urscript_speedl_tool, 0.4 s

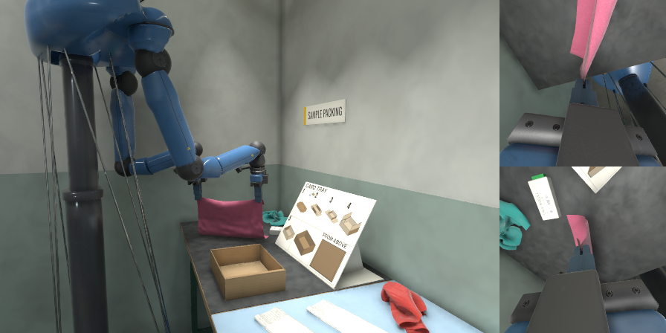R 38 272 1293, 4 99 16, -22 16 -96, 2. L -238 273 1356, 3 99 16, -22 16 -96, 2. Base. Camera 462, 0 10 100, 100 1 0

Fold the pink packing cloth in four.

speedl(in_tool([-0.001, 0.105, 0.082, -0.23, 0.00, 0.00]), a=5) # right
rq_move(246) # right
speedl(in_tool([0.002, 0.105, 0.081, -0.25, 0.01, 0.00]), a=5) # left
rq_move(246) # left
set_base([0.000, 0.000, 0.000])
